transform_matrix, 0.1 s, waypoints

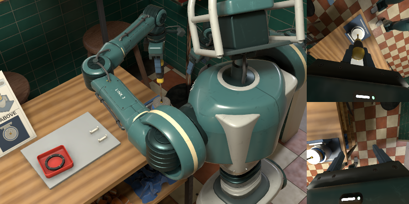R 447 -300 190, 28 3 -96, 8 -100 -1, 86. L 438 -89 308, -2 -1 -100, -69 72 0, 29. Base. Camera -403 612 1172, 57 -45 -69, -66 -75 -5
right matrix: 0.958 0.083 0.276 0.447 0.079 -0.997 0.028 -0.300 0.277 -0.005 -0.961 0.190; gripper: 0.086
left matrix: -0.722 -0.692 -0.021 0.438 -0.692 0.722 -0.014 -0.089 0.025 0.004 -1.000 0.308; gripper: 0.029
base: 0.000 0.000 0.000

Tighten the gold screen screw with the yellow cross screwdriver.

right matrix: 0.958 0.083 0.275 0.448 0.079 -0.997 0.028 -0.300 0.277 -0.005 -0.961 0.189
left matrix: -0.994 0.107 -0.025 0.439 0.107 0.994 0.004 -0.092 0.026 0.002 -1.000 0.306; gripper: 0.000
base: 0.001 -0.001 0.000
